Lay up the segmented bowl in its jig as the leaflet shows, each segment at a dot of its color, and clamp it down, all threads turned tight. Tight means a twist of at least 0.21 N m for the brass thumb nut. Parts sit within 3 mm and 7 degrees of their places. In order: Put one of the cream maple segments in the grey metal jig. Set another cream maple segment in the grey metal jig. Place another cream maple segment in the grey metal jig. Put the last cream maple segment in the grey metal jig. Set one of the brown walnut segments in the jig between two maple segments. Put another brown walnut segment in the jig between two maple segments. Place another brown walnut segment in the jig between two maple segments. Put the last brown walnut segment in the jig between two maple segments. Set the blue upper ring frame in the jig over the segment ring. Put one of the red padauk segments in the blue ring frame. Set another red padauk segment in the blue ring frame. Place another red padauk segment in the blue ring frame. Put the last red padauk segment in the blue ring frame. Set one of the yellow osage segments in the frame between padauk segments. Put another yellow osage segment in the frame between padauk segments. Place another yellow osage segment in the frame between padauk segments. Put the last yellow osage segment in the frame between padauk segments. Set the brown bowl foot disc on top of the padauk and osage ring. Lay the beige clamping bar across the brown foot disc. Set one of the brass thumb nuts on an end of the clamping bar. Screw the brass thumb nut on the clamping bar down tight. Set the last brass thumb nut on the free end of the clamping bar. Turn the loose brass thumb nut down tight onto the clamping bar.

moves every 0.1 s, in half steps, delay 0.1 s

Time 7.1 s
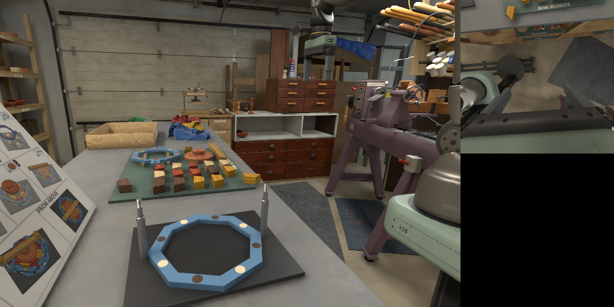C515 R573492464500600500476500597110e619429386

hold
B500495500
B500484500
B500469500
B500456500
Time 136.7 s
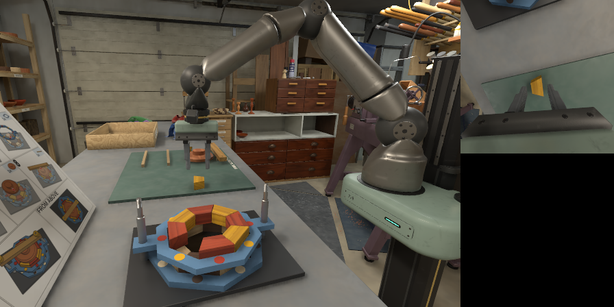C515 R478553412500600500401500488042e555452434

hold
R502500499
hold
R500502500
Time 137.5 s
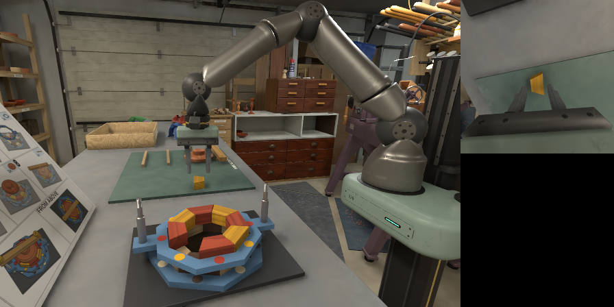C515 R478558415500600500401500486042e554454436

R501530502
R500522500
R500514500
R500508500
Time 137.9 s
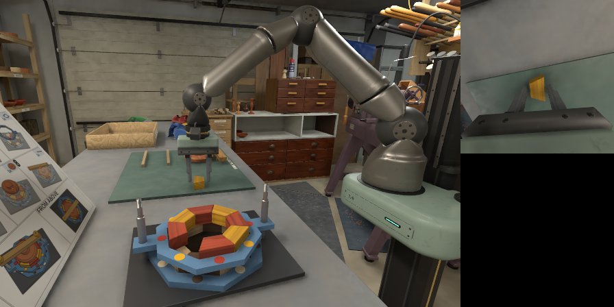C515 R478564415500600500401500486042e552456436

hold
hold
R500498500500498500476
hold
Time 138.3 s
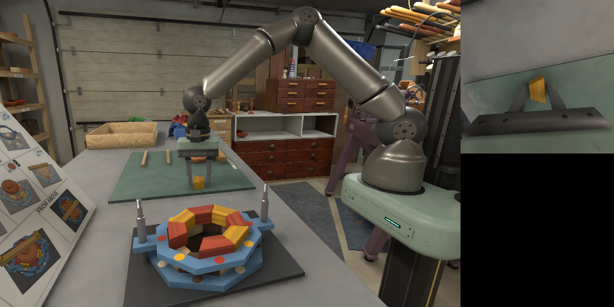C515 R478565415500600500401500486042e551457436

hold
hold
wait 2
R501484497
R500466491500498500500
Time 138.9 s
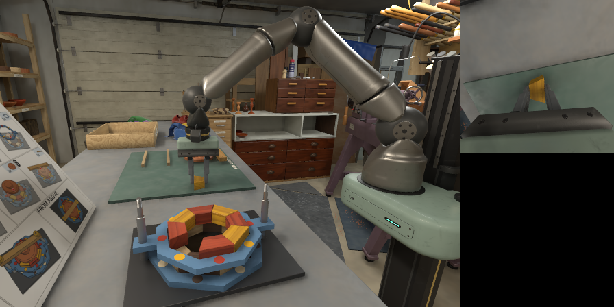C515 R478565415500600500401500485029e551457436

R502458463501488502500
R505460431500478500500
R508464401502468499500
R509468385500462500500
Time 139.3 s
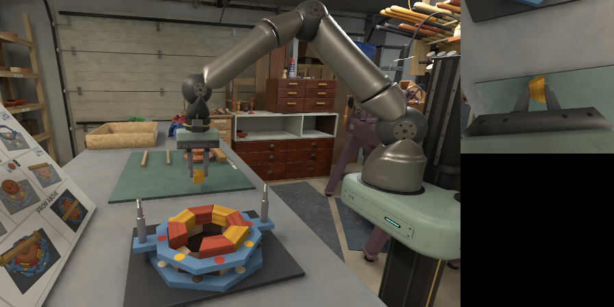C515 R479557407500600500403500477029e554453433

R510472378500458500500
R510476378500458500500
R509480374500458500500
R509482374500460500500e474520455
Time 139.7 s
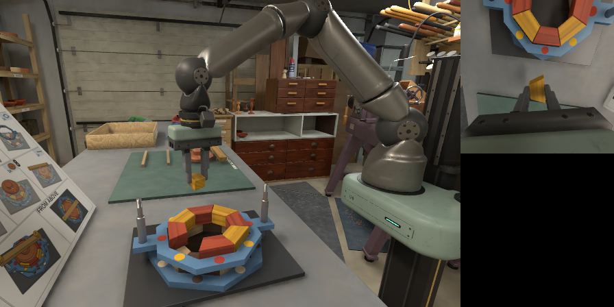C515 R481550381500600500415500448029e551453423

R509486376500460500500
R509490376498458501500
R509496380498460501500
R508504392500464500500
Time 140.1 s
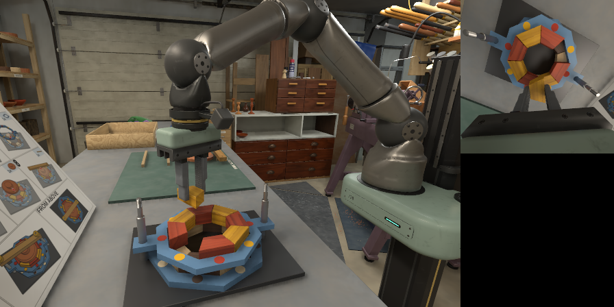C515 R483547353500600500436500424029e545458411

R506514420500474500500
R505518449500484500500
R501512479498492501500
hold
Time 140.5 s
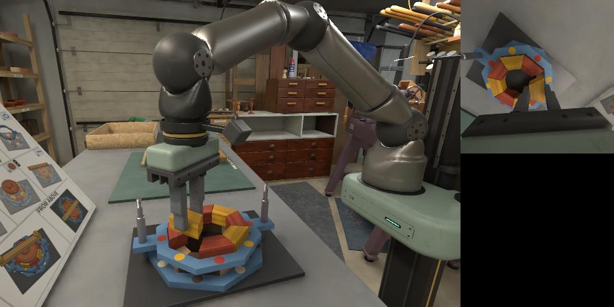C515 R485549334500600501453500412029e541465400

hold
hold
R500506500
R501510502
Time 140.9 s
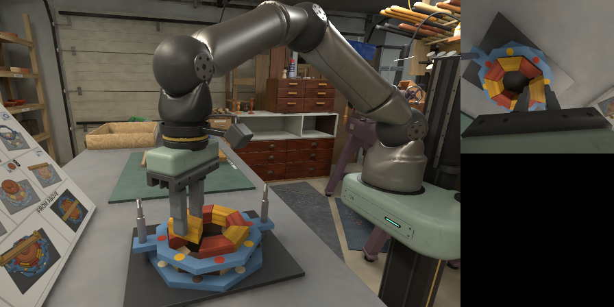C515 R485550334499600500454499411029e541465400

R501514502
R498518501
R498520501
R500520500
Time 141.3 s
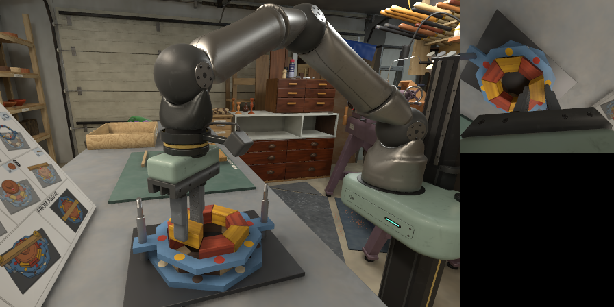C515 R484553334499600500454500411029e540466400

R500520500
R500520500
R500516500
R500510500
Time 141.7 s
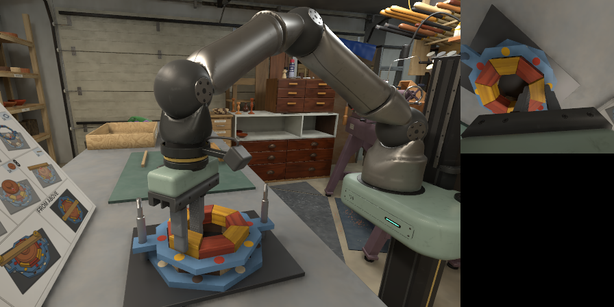C515 R484558334500600500454500411029e539468400

hold
hold
R500502500500500500513
hold
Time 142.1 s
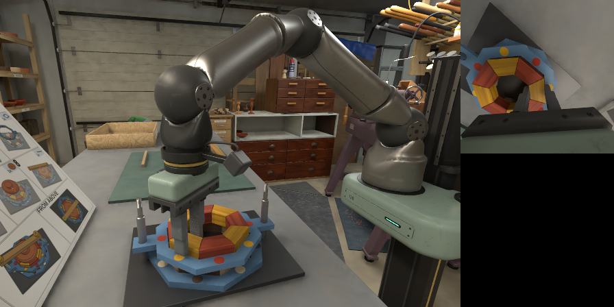C515 R484559334500600500454499411029e539468399

hold
hold
R500496500
R501482502
R501468506500500500520
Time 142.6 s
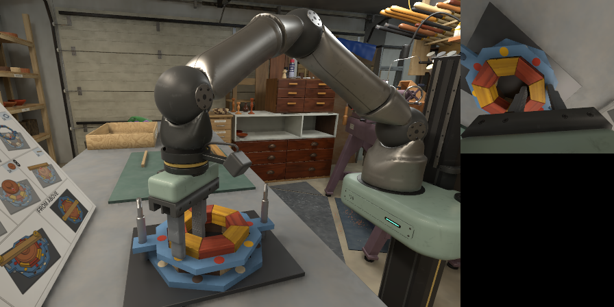C515 R484559334500600500454500411042e539468399

R497466530500504500500
R494470556500510500500
R489476589500514500500
R489480612500516500500
